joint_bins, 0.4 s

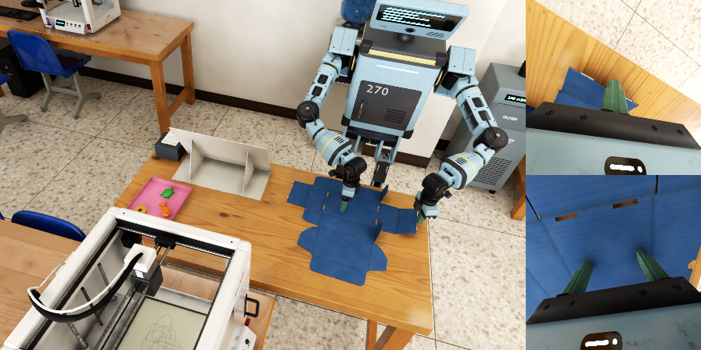R joints 68 17 -86 73 64 -79 -31, 469 -82 15, 0 -1 -100, -100 1 0, 80. L joints 73 33 -88 77 69 -78 -26, 499 233 43, 0 7 -100, 95 30 2, 0. Torso joints 516. Base. Camera 1653 -192 1219, -71 -16 -69, -27 96 6

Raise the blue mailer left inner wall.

128 127 128 128 128 128 128 185 136 116 131 137 133 117 133 0 128 128 128 128
